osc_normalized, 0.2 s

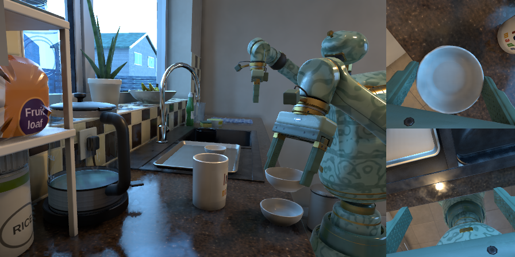R 447 3 218, 0 0 -100, 0 -100 0, 110. L 391 627 99, 28 25 -93, 64 -77 -1, 83. Camera 475 1166 267, 20 -97 -16, -98 -21 3

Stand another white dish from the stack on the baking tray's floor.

[0.000, 0.000, 0.000, 0.000, 0.000, 0.000, -1.00, 0.047, -0.124, 0.010, -0.001, 0.002, -0.049, -0.34]
